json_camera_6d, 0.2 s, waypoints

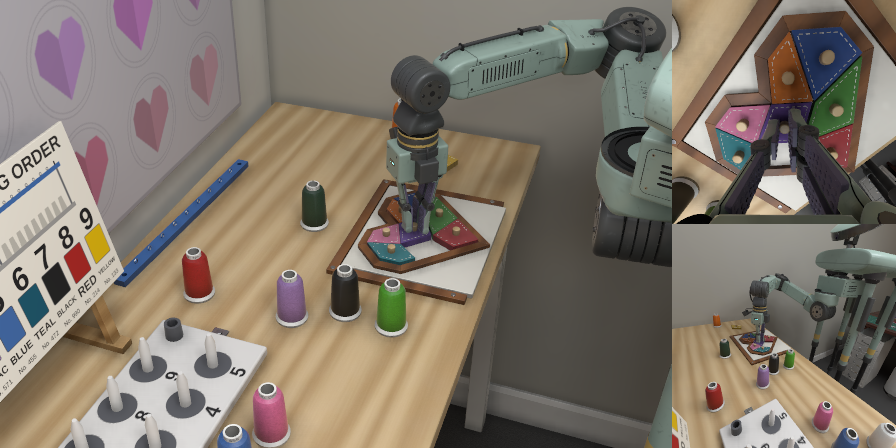R 129 -7 1368, 2 82 58, 94 -21 27, 10. Base. Camera 829, -2 -82 -58
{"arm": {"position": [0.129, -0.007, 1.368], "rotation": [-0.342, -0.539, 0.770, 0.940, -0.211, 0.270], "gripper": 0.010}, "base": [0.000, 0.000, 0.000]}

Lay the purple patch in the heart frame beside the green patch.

{"arm": {"position": [0.129, -0.006, 1.368], "rotation": [-0.342, -0.540, 0.769, 0.940, -0.210, 0.270], "gripper": 0.025}, "base": [0.000, 0.000, 0.000]}
